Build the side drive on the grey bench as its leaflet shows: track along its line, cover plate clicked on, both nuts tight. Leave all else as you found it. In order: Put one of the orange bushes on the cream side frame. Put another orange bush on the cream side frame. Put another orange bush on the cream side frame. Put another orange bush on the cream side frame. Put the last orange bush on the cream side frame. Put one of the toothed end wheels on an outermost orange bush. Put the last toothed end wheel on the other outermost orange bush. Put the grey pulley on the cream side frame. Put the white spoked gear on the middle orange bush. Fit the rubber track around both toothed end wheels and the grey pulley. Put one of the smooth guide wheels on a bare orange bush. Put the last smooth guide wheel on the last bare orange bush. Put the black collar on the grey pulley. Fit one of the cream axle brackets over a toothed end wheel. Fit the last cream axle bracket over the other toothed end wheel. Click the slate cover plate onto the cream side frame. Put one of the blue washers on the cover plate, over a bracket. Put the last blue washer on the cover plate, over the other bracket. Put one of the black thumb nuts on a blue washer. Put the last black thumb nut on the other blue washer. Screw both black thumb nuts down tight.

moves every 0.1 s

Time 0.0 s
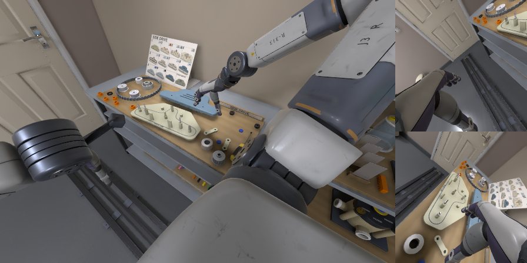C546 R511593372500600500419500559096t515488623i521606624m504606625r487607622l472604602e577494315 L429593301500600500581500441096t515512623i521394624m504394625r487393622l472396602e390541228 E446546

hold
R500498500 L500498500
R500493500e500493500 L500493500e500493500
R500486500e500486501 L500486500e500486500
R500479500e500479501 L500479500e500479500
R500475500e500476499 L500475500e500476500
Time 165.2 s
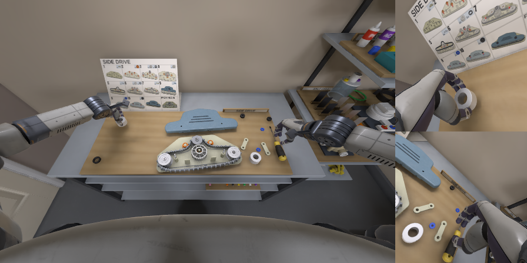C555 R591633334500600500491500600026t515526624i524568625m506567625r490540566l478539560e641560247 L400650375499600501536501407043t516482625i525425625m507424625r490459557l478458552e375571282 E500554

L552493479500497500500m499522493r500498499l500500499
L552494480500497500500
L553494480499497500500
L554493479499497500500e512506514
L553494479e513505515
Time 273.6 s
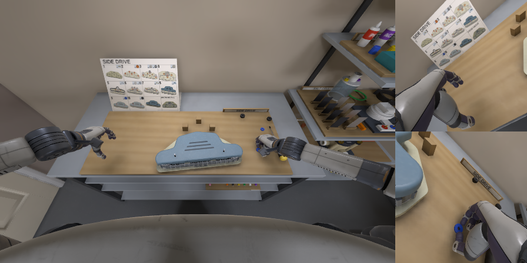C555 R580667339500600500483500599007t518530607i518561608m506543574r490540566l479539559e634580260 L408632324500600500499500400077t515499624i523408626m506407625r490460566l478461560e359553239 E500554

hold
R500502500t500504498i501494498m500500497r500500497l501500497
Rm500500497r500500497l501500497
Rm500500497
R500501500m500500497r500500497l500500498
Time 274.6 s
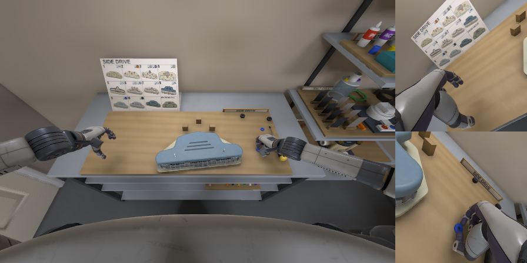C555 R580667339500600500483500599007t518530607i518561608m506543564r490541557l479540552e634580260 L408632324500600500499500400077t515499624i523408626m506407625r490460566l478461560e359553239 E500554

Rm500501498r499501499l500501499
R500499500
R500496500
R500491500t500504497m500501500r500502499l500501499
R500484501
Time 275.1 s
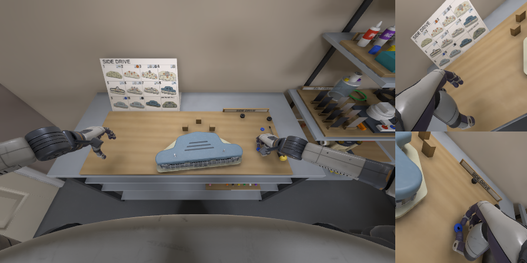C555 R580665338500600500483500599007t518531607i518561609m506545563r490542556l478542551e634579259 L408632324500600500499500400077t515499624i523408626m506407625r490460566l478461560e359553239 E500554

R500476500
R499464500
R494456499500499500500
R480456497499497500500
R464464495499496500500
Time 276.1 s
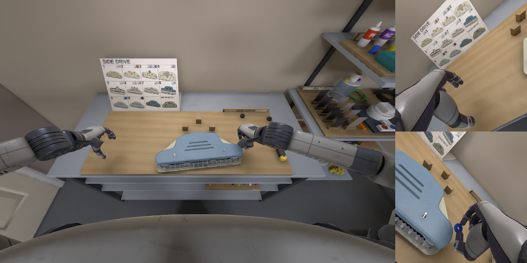C555 R548641334500600500473500596007t518531607i518561609m506545563r490543556l478542551e629581269 L408631324500600500499500400077t515499624i523408626m506407625r490460566l478461560e359553239 E500554

R442499491499494500500
R443499491499494500500
R442499491500495500500e462525532
R442499491500495500500e459522532
R443499491500495500500e456520530
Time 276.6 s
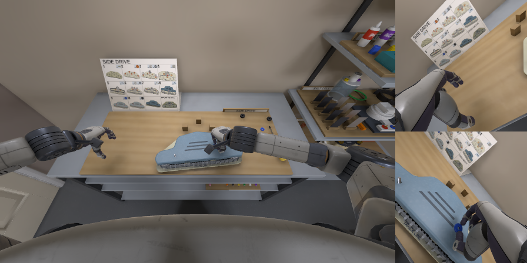C555 R519641329500600499464501593007t518531607i518561609m506545563r490543556l478542551e612594285 L408632324500600500499500400077t515499624i523408626m506407625r490460566l478461560e359553239 E500554

R443499491500495500500e454519527
R442499491500494500500e451517525
R443499491500494500500e450514522
R445499491500495500500e450511519
R447499491500495500500t499503498i502493496e451509516
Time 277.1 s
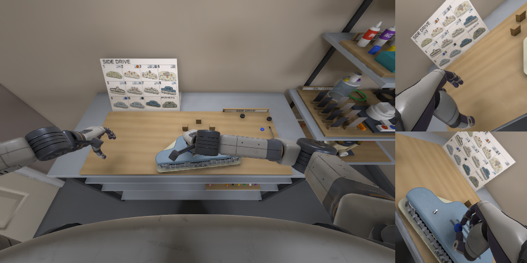C555 R491641325501600499456501590007t518531607i518561609m506545563r490543556l478542551e587602298 L408632324500600500499500400077t515499624i523408626m506407625r490460566l478461560e359553239 E500554

R454499493500496501500e458506512
R465499494500497501500
R478499496 L500499500
R490500498500499500500
hold
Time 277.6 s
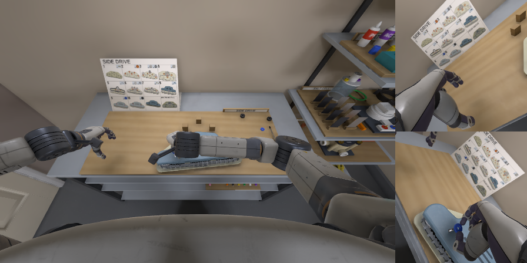C555 R478640323501600499452501588007t517531607i519561609m506545563r490543556l478542551e573604302 L408631324500600500499500400077t515499624i523408626m506407625r490460566l478461560e359553239 E500554

R500500500
hold
hold
hold
R500501500501500500500
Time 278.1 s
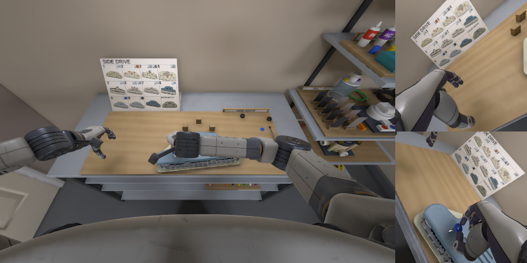C555 R478640323500600499452501588007t517531607i519561609m506545563r490543556l478542551e573604302 L408631324500600500499500400077t515499624i523408626m506407625r490460566l478461560e359553239 E500554

R499507499502500500500
R498513498504500500500
R498514499
R499511500
R500510500
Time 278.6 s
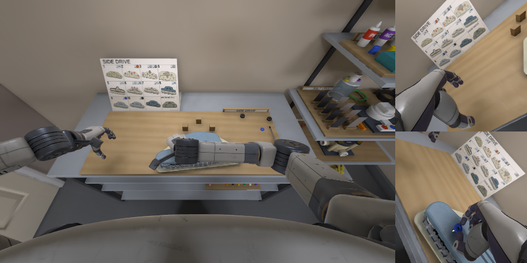C555 R477645323500600503452498588007t517531607i519561609m506545563r490543556l478542551e572606300 L408631324500600500499500400077t515499624i523408626m506407625r490460566l478461560e359553239 E500554

R500510499
R500510500
R500509500
hold
R500502500
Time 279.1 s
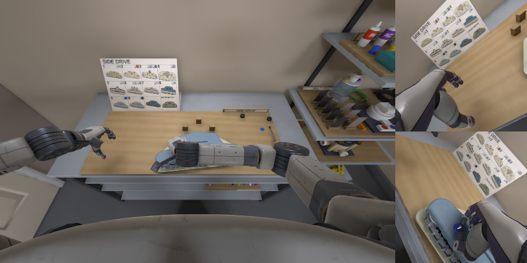C555 R477649322500600503452498588007t517531607i519561608m506545563r490543556l478542551e573608298 L408631324500600500499500400077t515499624i523408626m506407625r490460566l478461560e359553239 E500554

hold
hold
Rt500503498i500495497
Rt500501499i500498499
Rt500499500i500501500
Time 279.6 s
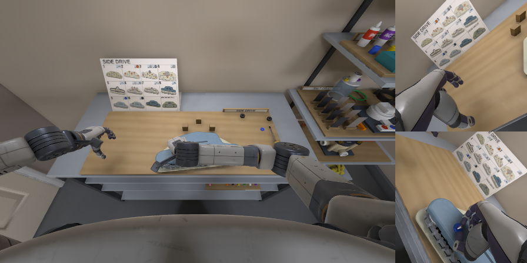C555 R477649322500600503452498588007t517531607i518561608m506545563r490543556l478542551e573608298 L408631324500600500499500400077t515499624i523408626m506407625r490460566l478461560e359553239 E500554

Rt500497500i501503500
Rt500494501i500505500
Rt500493500i499509500m500499504r500499502l500499501
Rm500498507r500498506l501498505
Rt500498499i499504499m500498508r500498504l500498504
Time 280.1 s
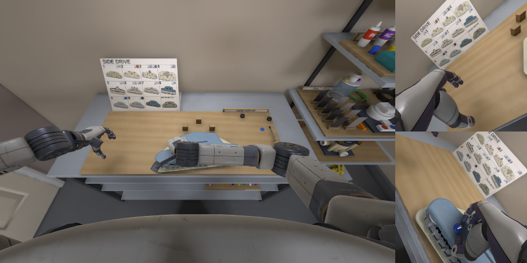C555 R477649322500600503452498588018t517523607i518570608m506544567r490542558l478541552e573608298 L408631324500600500499500400077t515499624i523408626m506407625r490460566l478461560e359553239 E500554

Rm500500506r500497504l501498506
Ri499500500m500501504r500498504
R500499500l501500504
R501491500500501500500m500500502l500500502
R505482502r500501502
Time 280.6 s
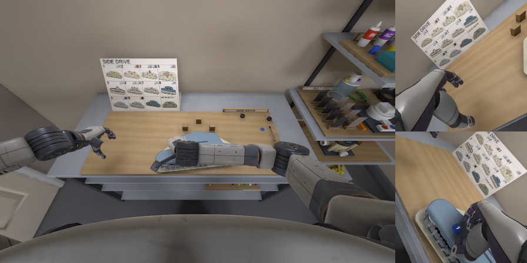C555 R478647322500600503453498588019t517523606i517571608m506544574r490539564l478539559e573608298 L408631324500600500499500400077t515499624i523408626m506407625r490460566l478461560e359553239 E500554

R519480508500503500500e516489505
R536485516500505500500e532487501
R549492521500507500500e543487495
R555497522500508500500e547488489
R556500523499508500500e546487486
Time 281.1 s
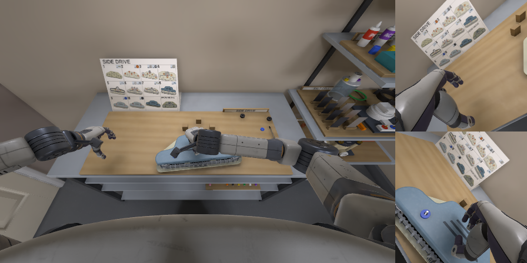C555 R498642331500600503462498592019t517523606i517571608m506544574r490540565l478539559e588602297 L408631324500600500499500400077t515499624i523408626m506407625r490460566l478461560e359553239 E500554

R555501523499508500500e544486484
R555500523499508500500e542485483
R555500523500508500500e540484482
R555500523500508500500e537483481
R556500523500509500500e534483480
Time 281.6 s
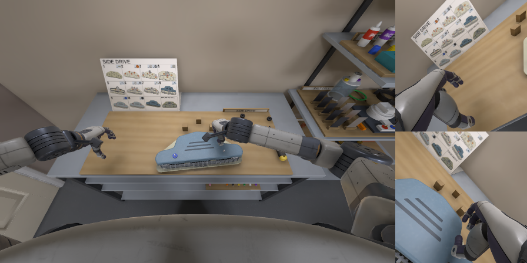C555 R526642342500600502475498597019t517523606i517571608m506544574r490540565l478539559e609594289 L408631324500600500499500400077t515499624i523408626m506407625r490460566l478461560e359553239 E500554

R555500523500508500500e530482481
R556501523500508500500
R555500523499508500500
R556501523499508500500
R555500523500508500500
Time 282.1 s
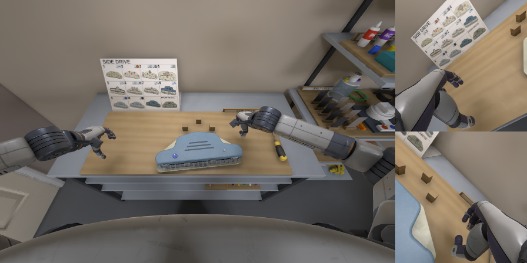C555 R554642354500600501489499599019t517523606i517571608m506544574r490540565l478539559e622586279 L408631324500600500499500400077t515499624i523408626m506407625r490460566l478461560e359553239 E500554

R555500523500508500500
R556500523500509500500e514485488
R556500523500509500500e511485492
R556502523500508500500
R554505523500508500500
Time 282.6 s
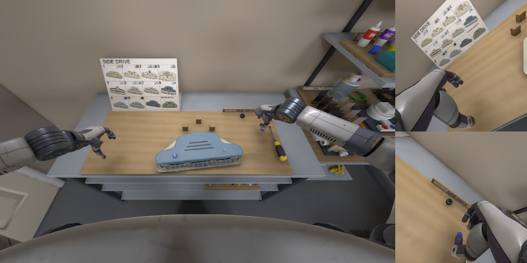C555 R582642365500600500503500600019t517523606i517571608m506544574r490540566l478539559e628579274 L408631324500600500499500400077t515499624i523408626m506407625r490460566l478461560e359553239 E500554

R547516519500507500500
R536529514500505500500
R520533508500503500500
R508527504
R501515501
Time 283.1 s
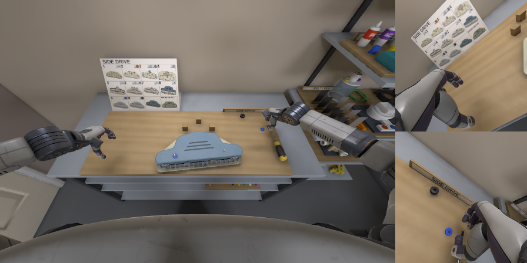C555 R594655370499600500510500600019t517523606i517571608m506544574r490540566l478539559e627582274 L408631324500600500499500400077t515499624i523408626m506407625r490460566l478461560e359553239 E500554

hold
hold
R499500500
hold
hold
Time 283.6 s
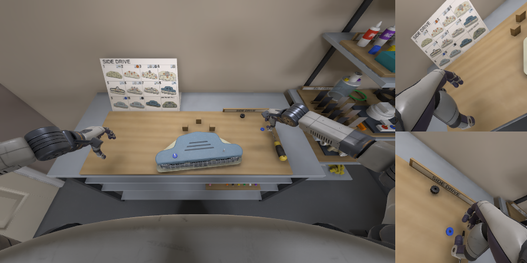C555 R594655370500600500510500600019t517523606i517571608m506544574r490540566l478539559e626583274 L408631324500600500499500400077t515499624i523408626m506407625r490460566l478461560e359553239 E500554

hold
R500508500
R500516501500499500500
R500521501
R499519501
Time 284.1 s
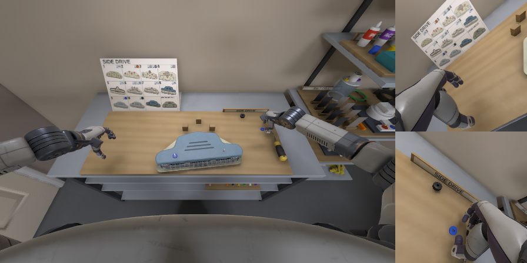C555 R594661371500600500509500600019t517523606i517571608m506544574r490540566l478539559e625585275 L408631324500600500499500400077t515499624i523408626m506407625r490460566l478461560e359553239 E500554

R500516500
R499513500
R500510500
R500509500
R501506500
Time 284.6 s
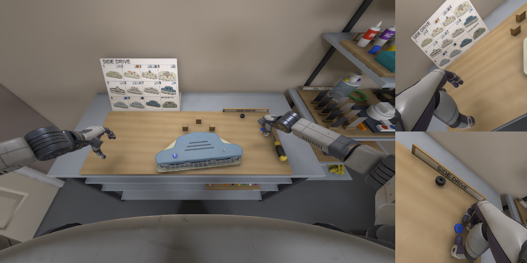C555 R594667371500600500509500600019t517523606i517571608m506544574r490540566l478539559e623588275 L408631324500600500499500400077t515499624i523408626m506407625r490460566l478461560e359553239 E500554

hold
hold
hold
Rt501505500i501495500
hold
